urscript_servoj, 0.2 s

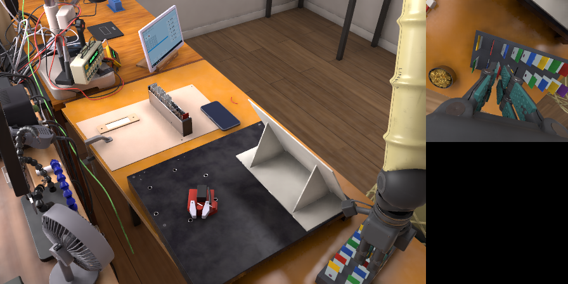R joints 135 -8 26 111 -29 -27 133, 630 45 99, 0 0 -100, -99 -11 0, 11. Torso joints 605. Base. Camera 1157 195 824, -46 -59 -67, -78 62 -1
servoj([2.3538, -0.1353, 0.4521, 1.9449, -0.5023, -0.4794, 2.3293])
rq_move(230)
set_torso([0.605])
set_base([0.000, 0.000, 0.0000])

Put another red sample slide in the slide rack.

servoj([2.3404, -0.1454, 0.4421, 1.9441, -0.5025, -0.4599, 2.3287])
